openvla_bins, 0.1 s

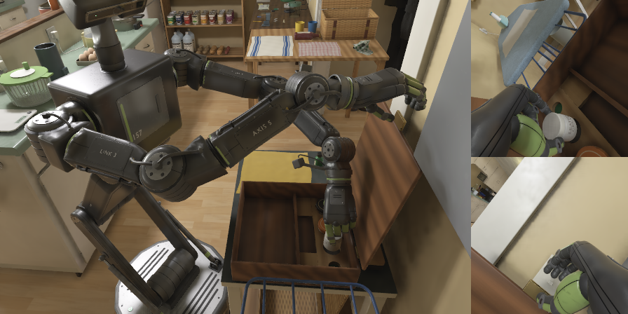R 336 -100 658, 70 49 52, 69 -64 -34, 31, tips 15 24 124, 21 70 125, 4 70 125, -12 71 122, -28 73 109. L 259 201 843, 22 81 55, 28 -59 76, 22, tips 16 -21 124, 15 -72 125, 6 -45 63, -10 -43 56, -22 -42 51. Base. Camera 761, -5 -79 -60

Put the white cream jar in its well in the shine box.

128 128 128 128 128 128 83 128 128 128 128 128 128 128 128 128 128 128 128 128 128 128 129 129 129 128 128 128 19 128 128 128 128 128 128 128 128 128 128 128 128 128 128 128 128 128 128
